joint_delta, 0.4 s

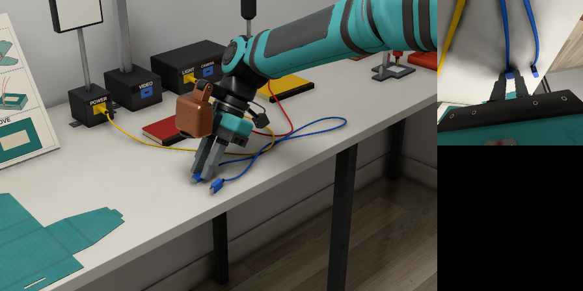R joints 3 4 112 36 73 -113, 650 94 17, -6 57 -82, -99 -11 0, 18. Camera -158 626 600, 72 -51 -48, -59 -80 -3

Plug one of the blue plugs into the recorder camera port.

R501498491497511511491
